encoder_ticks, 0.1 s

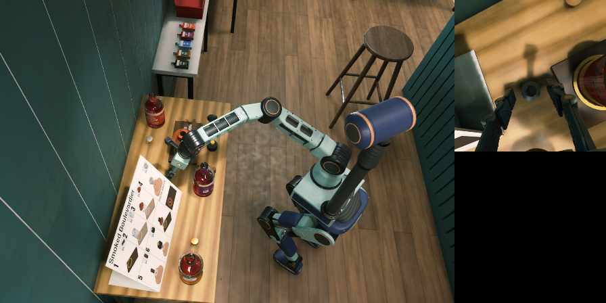R joints -11 68 83 68 97 -80 54, 542 473 893, 31 14 -94, 43 -90 0, 60. Torso joints 225. Base. Camera -99 1011 2330, 31 -45 -84, -75 -65 7
1922,2820,2990,2822,3152,1136,2661,60,225,0,0,2048

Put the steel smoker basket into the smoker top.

1924,2822,2989,2824,3151,1139,2661,60,225,0,0,2048
